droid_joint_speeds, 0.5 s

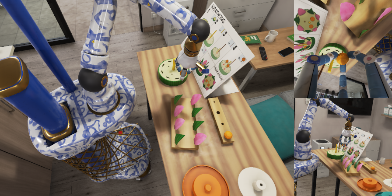R joints -39 37 -79 112 46 73 140, 436 -101 163, 1 15 -99, -95 31 3, 29, tips 0 -24 146, 20 10 147, -19 11 147. Torso joints 571. Base. Camera 55 -512 795, 23 49 -84, 88 -48 -4

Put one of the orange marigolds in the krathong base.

[-0.30, 0.15, 0.14, 0.12, 0.26, -0.12, 0.31, 0.90, 0.000, 0.000, 0.000, 0.000, 0.000, 0.000, 0.000, 0.000, 0.000, -0.002, 0.000, 0.000, 0.000]
